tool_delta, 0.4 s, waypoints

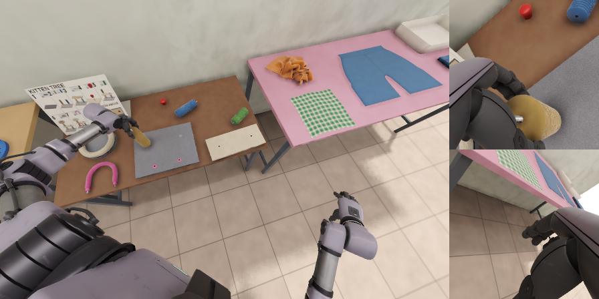R 490 711 30, 24 97 5, 43 -15 89, 96, tips 15 -12 123, 26 105 124, 5 106 125, -16 106 122, -40 102 103. L -501 726 417, 13 94 -32, 18 -34 -92, 55, tips 15 -12 124, 24 -82 125, 5 -83 125, -12 -42 56, -28 -39 51. Base. Head 28 67. Camera 1571, 0 92 40, 100 0 0

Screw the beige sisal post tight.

R501500500t500500500i500500500m500500500r500500500l500500500 L500500499493466595485t501481497i499509499m500511498r500500500l500500500 B500500500
